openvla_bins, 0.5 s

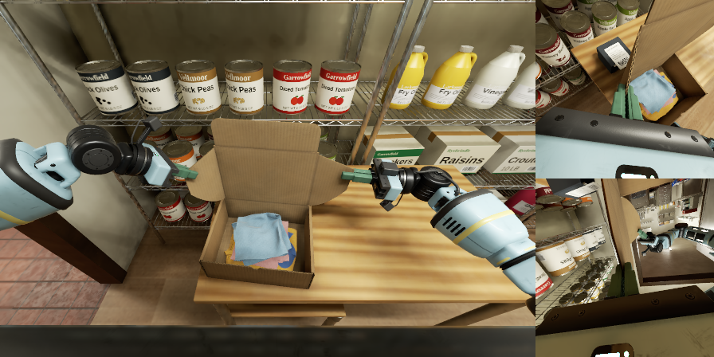R 211 -12 556, -99 -12 12, -17 69 -71, 2. L -202 -14 544, 53 18 83, 67 52 -54, 2. Base. Head 0 44. Camera 1440, 0 -72 -69

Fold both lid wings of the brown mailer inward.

125 132 124 127 158 157 0 133 132 125 128 112 113 0 128 128 128 128 128
